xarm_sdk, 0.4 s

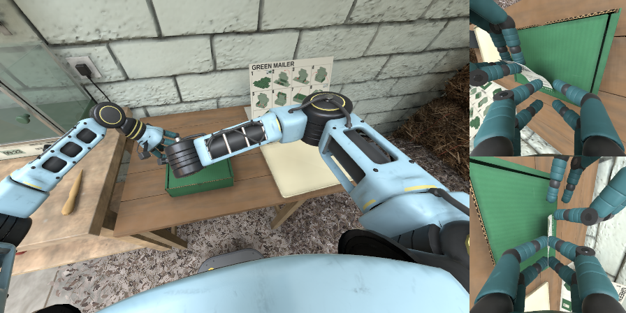R 466 47 153, 62 0 -79, 79 0 62, 0, tips 19 -5 130, 19 6 130, -19 6 130, -19 -5 130. L 513 117 141, -1 -57 -82, 0 82 -57, 14, tips 18 15 131, 19 -15 131, -19 -15 131, -19 15 131. Base. Head -12 54. Camera 126 -15 593, 57 -12 -81, -21 -98 0
right.set_servo_cartesian([466.5, 47.2, 152.5, 141.9, -0.2, 89.9])
right.set_gripper_position(0)
right.move_thumb(18.8, -5.3, 129.7)
right.move_index(18.6, 5.7, 129.8)
right.move_middle(-18.6, 6.0, 130.3)
right.move_ring(-18.6, -5.0, 129.9)
left.set_servo_cartesian([513.2, 116.9, 140.6, -145.0, -0.2, 179.7])
left.set_gripper_position(103)
left.move_thumb(18.5, 14.8, 130.9)
left.move_index(18.6, -15.0, 131.0)
left.move_middle(-18.6, -15.1, 131.0)
left.move_ring(-18.6, 15.1, 131.3)
base.move(0.0, 0.0, 0.0)
head.move(-12.0, 54.0)

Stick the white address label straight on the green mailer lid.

right.set_servo_cartesian([444.0, 47.3, 110.9, 142.0, -0.2, 89.9])
right.move_thumb(18.9, 6.8, 123.0)
right.move_index(18.6, -15.1, 117.1)
right.move_middle(-18.6, -14.1, 119.2)
right.move_ring(-18.6, 15.1, 117.8)
left.set_servo_cartesian([514.7, 52.6, 129.8, -144.9, -0.1, 179.8])
left.set_gripper_position(98)
left.move_thumb(18.4, 14.8, 130.8)
left.move_index(18.6, -14.9, 131.1)
left.move_middle(-18.6, -14.7, 131.4)
left.move_ring(-18.6, 14.9, 131.4)
base.move(0.1, 0.0, 0.0)
